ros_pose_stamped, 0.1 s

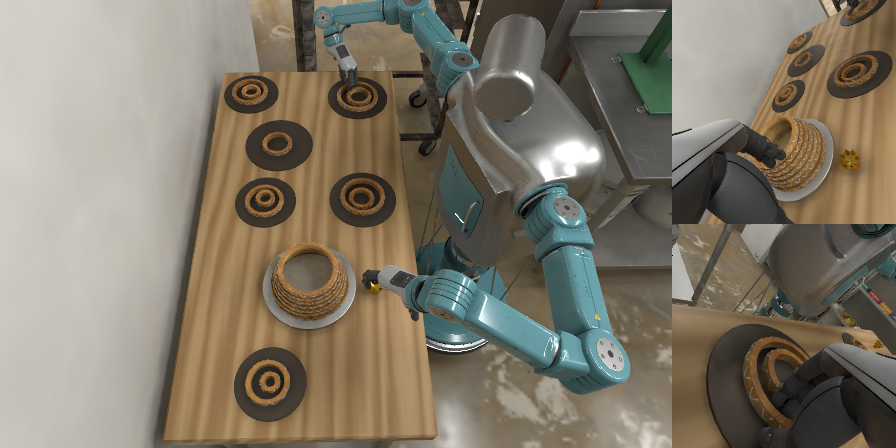R 270 -580 900, -1 4 -100, -26 96 4, 22, tips 15 28 124, 21 66 126, 4 64 125. L 448 277 1084, 0 0 -100, -51 86 0, 96, tips 15 10 124, 21 -102 126, 4 -104 126. Base. Camera 679 612 1976, -16 -51 -84, -96 29 1
right_pose: {position: {x: 0.2703, y: -0.5795, z: 0.8996}, orientation: {x: 0.132, y: -0.991, z: -0.019, w: 0.002}}
right_gripper: {position: 0.0222}
right_thumb: {thumb_x: 0.0154, thumb_y: 0.0280, thumb_z: 0.1238}
right_index: {index_x: 0.0214, index_y: 0.0660, index_z: 0.1257}
right_middle: {middle_x: 0.0039, middle_y: 0.0643, middle_z: 0.1246}
left_pose: {position: {x: 0.4480, y: 0.2769, z: 1.0836}, orientation: {x: -0.264, y: 0.965, z: 0.001, w: 0.001}}
left_gripper: {position: 0.0960}
left_thumb: {thumb_x: 0.0148, thumb_y: 0.0103, thumb_z: 0.1236}
left_index: {index_x: 0.0211, index_y: -0.1017, index_z: 0.1256}
left_middle: {middle_x: 0.0038, middle_y: -0.1041, middle_z: 0.1256}
base: {forward: 0.0000, left: 0.0000, turn_left: 0.000}

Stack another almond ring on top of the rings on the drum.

right_pose: {position: {x: 0.2707, y: -0.5821, z: 0.8967}, orientation: {x: 0.132, y: -0.991, z: -0.010, w: 0.003}}
right_gripper: {position: 0.0144}
right_thumb: {thumb_x: 0.0154, thumb_y: 0.0310, thumb_z: 0.1248}
right_index: {index_x: 0.0214, index_y: 0.0600, index_z: 0.1257}
right_middle: {middle_x: 0.0039, middle_y: 0.0612, middle_z: 0.1255}
left_pose: {position: {x: 0.4482, y: 0.2765, z: 1.0837}, orientation: {x: -0.264, y: 0.965, z: 0.001, w: 0.001}}
left_thumb: {thumb_x: 0.0149, thumb_y: 0.0103, thumb_z: 0.1236}
left_index: {index_x: 0.0211, index_y: -0.1036, index_z: 0.1249}
left_middle: {middle_x: 0.0039, middle_y: -0.1035, middle_z: 0.1256}
base: {forward: 0.0000, left: 0.0001, turn_left: 0.000}
